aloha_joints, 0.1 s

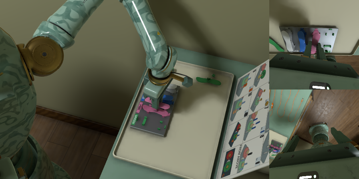R joints 137 9 -95 88 -94 112 -138, 449 17 277, 0 0 -100, 0 -100 0, 110. L joints 64 125 -75 126 120 -74 54, 248 531 63, 0 -1 -100, 53 -85 1, 17. Torso joints 215. Base. Camera 881 111 1096, -54 29 -79, 48 88 0
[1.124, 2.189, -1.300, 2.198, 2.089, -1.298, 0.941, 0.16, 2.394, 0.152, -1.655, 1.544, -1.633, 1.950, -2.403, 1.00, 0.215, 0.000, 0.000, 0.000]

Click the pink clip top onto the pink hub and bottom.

[1.087, 2.197, -1.296, 2.199, 2.082, -1.254, 1.111, 0.09, 2.393, 0.152, -1.656, 1.544, -1.633, 1.950, -2.403, 1.00, 0.215, 0.000, 0.000, 0.000]
